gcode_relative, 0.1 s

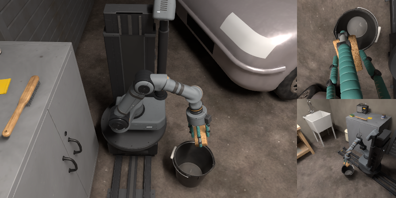R 263 377 439, 16 23 -96, 42 -90 -15, 74. Base. Camera 1006 116 1539, -68 -1 -73, -2 100 0

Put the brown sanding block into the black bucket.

G91 G1 X0.9 Y-0.1 Z-9.5 A0.0 B0.0 C0.0 S65.8
